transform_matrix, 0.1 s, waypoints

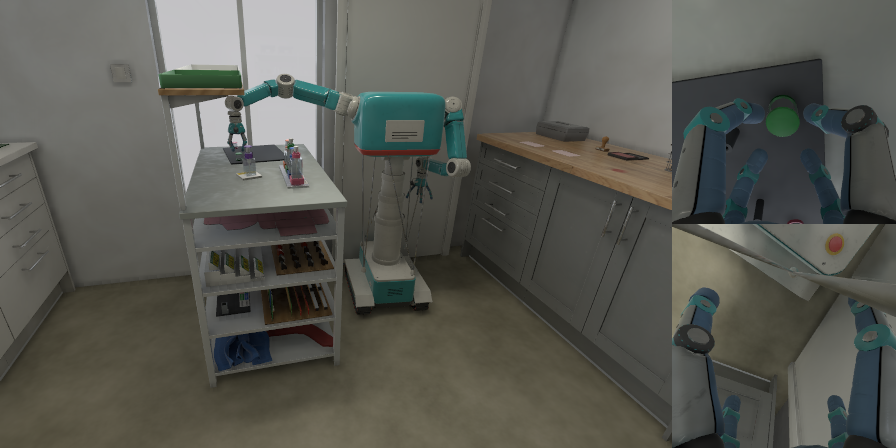R 130 -214 579, -1 0 -100, 98 -21 -1, 126, tips 0 -73 123, 72 0 123, 0 72 123, -72 0 123. L 0 813 918, 0 0 -100, -78 63 0, 48, tips 0 31 123, 31 0 123, 0 -31 123, -31 0 123. Base. Camera -1876 575 1356, 90 -13 -42, -13 -99 2
right matrix: 0.209 0.978 -0.008 0.130 0.978 -0.209 -0.002 -0.214 -0.004 -0.007 -1.000 0.579; gripper: 0.126; thumb: 0.000 -0.073 0.123; index: 0.072 0.000 0.123; middle: 0.000 0.072 0.123; ring: -0.072 0.000 0.123
left matrix: -0.630 -0.777 -0.003 0.000 -0.777 0.630 0.002 0.813 0.000 0.004 -1.000 0.918; gripper: 0.048; thumb: 0.000 0.031 0.123; index: 0.031 0.000 0.123; middle: 0.000 -0.031 0.123; ring: -0.031 0.000 0.123
base: 0.000 0.000 0.000

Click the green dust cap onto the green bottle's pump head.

right matrix: 0.204 0.979 -0.005 0.131 0.979 -0.204 0.009 -0.214 0.007 -0.006 -1.000 0.580
left matrix: -0.630 -0.777 -0.003 -0.001 -0.777 0.630 0.002 0.812 0.000 0.003 -1.000 0.917; thumb: 0.000 0.030 0.123; index: 0.030 0.000 0.123
base: 0.000 0.000 -0.001
